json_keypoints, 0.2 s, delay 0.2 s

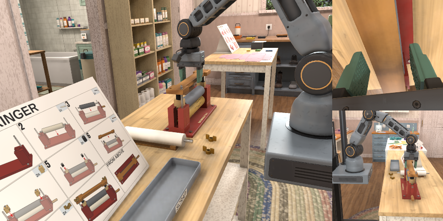R 488 -153 172, 0 0 -100, 100 -1 0, 56. Base. Camera 145 838 420, 40 -85 -34, -91 -40 -6
{"arm": {"points": [488.2, -152.6, 292.2, 449.9, -152.4, 172.3, 525.9, -152.9, 172.1]}, "base": [0.0, 0.0, 0.000]}

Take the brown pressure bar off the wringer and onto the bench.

{"arm": {"points": [487.3, -152.5, 292.3, 475.6, -152.6, 172.3, 498.5, -152.8, 172.3]}}
